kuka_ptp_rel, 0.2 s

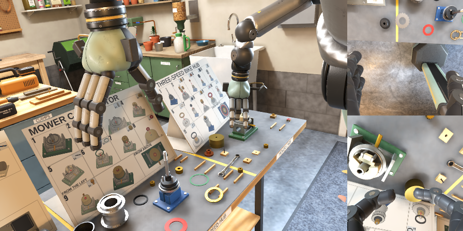R joints 110 37 -123 106 -60 7 31, 537 -189 103, 9 8 -99, -59 81 1, 25, tips 0 -23 129, 23 102 129, 0 19 131, -23 103 129. L joints 2 137 11 120 -71 46 -138, 386 398 360, -1 0 -100, 0 -100 0, 126, tips 0 76 145, 23 -74 147, 0 -74 147, -23 -74 147. Torso joints 796. Base. Camera 23 641 535, 66 -65 -39, -73 -68 -11

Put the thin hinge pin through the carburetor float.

R: PTP_REL {A1 -2.79, A2 -3.46, A3 0.56, A4 0.85, A5 4.19, A6 -2.50, A7 -3.53}
R: GRIP(19.7)
R: SET_middle({middle_x 0.0, middle_y -1.0, middle_z -0.2})
L: PTP_REL {A1 0.07, A2 -0.01, A3 0.02, A4 0.07, A5 -0.02, A6 0.01, A7 0.04}
